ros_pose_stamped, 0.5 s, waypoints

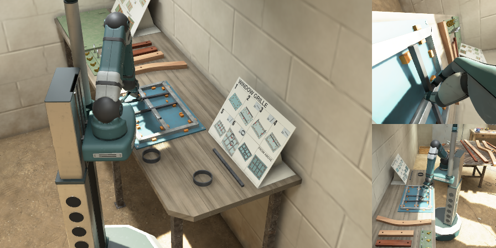R 144 492 28, 47 24 -85, -45 89 0, 0, tips 16 37 124, 17 58 126, 7 44 65. Base. Camera 328 -1596 1431, 2 80 -60, 100 -2 0
pose: {position: {x: 0.1441, y: 0.4923, z: 0.0284}, orientation: {x: -0.223, y: 0.936, z: 0.063, w: 0.266}}
gripper: {position: 0.0000}
thumb: {thumb_x: 0.0158, thumb_y: 0.0370, thumb_z: 0.1243}
index: {index_x: 0.0170, index_y: 0.0581, index_z: 0.1256}
middle: {middle_x: 0.0066, middle_y: 0.0441, middle_z: 0.0647}
base: {forward: 0.0000, left: 0.0000, turn_left: 0.000}

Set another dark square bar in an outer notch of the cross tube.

pose: {position: {x: 0.1468, y: 0.4933, z: 0.0203}, orientation: {x: -0.223, y: 0.935, z: 0.064, w: 0.267}}
thumb: {thumb_x: 0.0175, thumb_y: 0.0552, thumb_z: 0.1173}
index: {index_x: 0.0192, index_y: 0.0398, index_z: 0.1183}
middle: {middle_x: 0.0066, middle_y: 0.0451, middle_z: 0.0631}
base: {forward: 0.0000, left: 0.0000, turn_left: 0.001}
